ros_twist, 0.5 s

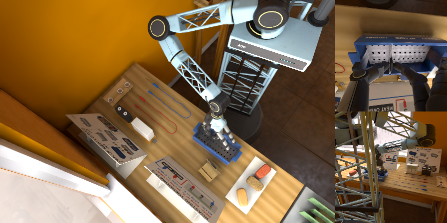R 464 -40 96, 28 6 -96, 23 96 13, 11, tips 0 -18 176, 30 124 157, 0 16 178, -30 124 157. Base. Camera 950 11 1526, -33 -22 -92, -43 90 -6

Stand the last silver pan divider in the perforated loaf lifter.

twist: {linear: {x: 0.010, y: 0.005, z: 0.087}, angular: {x: 0.01, y: 0.11, z: -0.20}}
gripper: {position: 0.014}
thumb: {thumb_x: 0.000, thumb_y: -0.004, thumb_z: 0.000}
index: {index_x: 0.000, index_y: 0.000, index_z: 0.000}
middle: {middle_x: 0.000, middle_y: 0.004, middle_z: 0.000}
ring: {ring_x: 0.000, ring_y: 0.000, ring_z: 0.000}
cmd_vel: {linear: {x: 0.000, y: 0.000}, angular: {z: 0.000}}
